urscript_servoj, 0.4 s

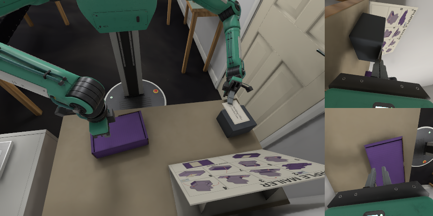R joints 99 28 -113 94 97 -71 -29, 605 -112 139, -1 0 -100, -100 -4 1, 18. L joints -19 63 -10 98 14 31 -50, 535 432 77, 83 -55 0, 1 1 100, 0. Torso joints 657. Base. Camera 887 5 670, -53 16 -83, 22 98 4
servoj([1.7300, 0.4827, -1.9693, 1.6419, 1.7006, -1.2397, -0.5018]) # right
rq_move(213) # right
servoj([-0.3330, 1.0956, -0.1674, 1.7151, 0.2407, 0.5405, -0.8756]) # left
rq_move(254) # left
set_torso([0.657])
set_base([0.000, 0.000, 0.0000])

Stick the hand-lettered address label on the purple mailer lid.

servoj([1.7266, 0.4717, -1.9638, 1.6346, 1.7025, -1.2457, -0.5281]) # right
rq_move(255) # right
servoj([-0.3717, 1.0973, -0.0966, 1.8953, 0.2607, 0.3760, -0.8870]) # left
rq_move(255) # left
set_base([0.000, 0.000, 0.0001])
